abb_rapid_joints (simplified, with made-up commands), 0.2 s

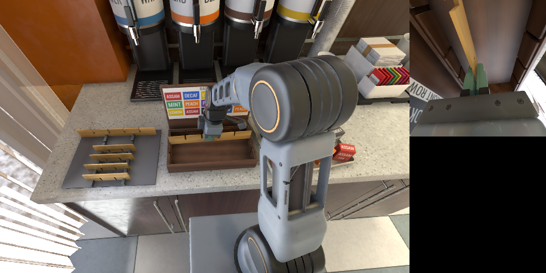R joints -13 19 117 12 43 -86, 447 116 70, 0 14 -99, -100 0 0, 3. Torso joints 496. Base. Head -4 53. Camera 14 161 646, 60 -4 -80, -7 -100 0
MoveAbsJ [-13.0,19.3,116.9,11.8,42.5,-85.8], v10, fine, tool0;
g_MoveTo 2.9;
Set_torso [496.0];
Set_base [0.0,0.0,0.0];
Set_head [-4.1,53.0];

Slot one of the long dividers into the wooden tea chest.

MoveAbsJ [-12.9,19.6,116.7,11.8,42.4,-85.9], v20, fine, tool0;
g_MoveTo 0.5;
